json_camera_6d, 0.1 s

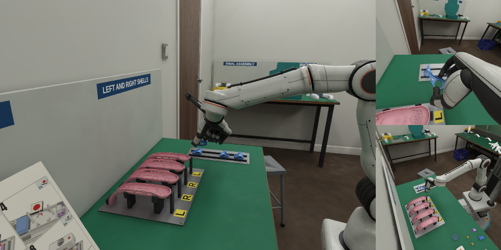R 56 77 1016, -39 75 54, 61 -23 76, 21, tips 24 37 155, 24 95 157, 9 64 89, -15 61 80, -31 59 73. Base. Camera 476, 1 -96 -29
{"arm": {"position": [0.056, 0.077, 1.016], "rotation": [-0.691, -0.625, 0.363, 0.606, -0.229, 0.762], "gripper": 0.021, "thumb": [0.024, 0.037, 0.155], "index": [0.024, 0.095, 0.157], "middle": [0.009, 0.064, 0.089], "ring": [-0.015, 0.061, 0.080], "little": [-0.031, 0.059, 0.073]}, "base": [0.000, 0.000, 0.000]}

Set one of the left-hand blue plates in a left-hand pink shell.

{"arm": {"position": [0.035, 0.091, 0.970], "rotation": [-0.767, -0.588, 0.258, 0.474, -0.248, 0.845], "gripper": 0.006, "thumb": [0.024, 0.042, 0.153], "index": [0.025, 0.090, 0.155], "middle": [0.009, 0.064, 0.089], "ring": [-0.015, 0.062, 0.079], "little": [-0.030, 0.058, 0.073]}, "base": [0.000, 0.000, 0.000]}
